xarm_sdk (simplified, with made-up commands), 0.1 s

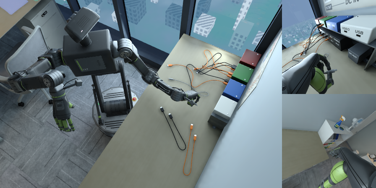R 501 -49 525, 0 0 -100, 100 0 0, 96, tips 15 -12 123, 21 106 124, 4 106 125, -13 107 122, -28 104 102. L 317 639 67, 27 24 -93, 64 -77 -1, 0, tips 18 -34 106, 21 -55 109, 6 -45 63, -11 -43 56, -22 -42 51. Base. Camera 924 322 1526, -45 -3 -89, 10 99 -8
right.set_servo_cartesian([501.2, -49.4, 525.4, -179.9, 0.1, 90.0])
right.set_gripper_position(850)
right.move_thumb(14.9, -12.0, 123.1)
right.move_index(21.1, 105.7, 124.2)
right.move_middle(4.0, 106.3, 125.3)
right.move_ring(-12.5, 106.7, 121.6)
right.move_little(-28.2, 104.4, 102.2)
left.set_servo_cartesian([316.8, 639.5, 66.8, -179.4, -21.2, 39.9])
left.set_gripper_position(2)
left.move_thumb(17.9, -34.4, 106.4)
left.move_index(21.4, -54.7, 108.8)
left.move_middle(6.5, -44.7, 62.8)
left.move_ring(-10.6, -42.8, 56.3)
left.move_little(-22.0, -41.9, 51.1)
base.move(0.0, 0.0, 0.0)

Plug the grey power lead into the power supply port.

right.set_servo_cartesian([501.5, -49.5, 524.9, -179.9, 0.1, 90.0])
left.set_servo_cartesian([330.5, 671.8, 48.0, -179.1, -27.4, 48.5])
left.set_gripper_position(0)
left.move_thumb(18.8, -44.8, 101.0)
left.move_index(21.1, -43.2, 101.2)
left.move_middle(6.5, -44.8, 62.8)
left.move_ring(-10.8, -43.0, 56.1)
left.move_little(-21.5, -41.4, 51.5)
base.move(0.1, 0.0, 0.0)
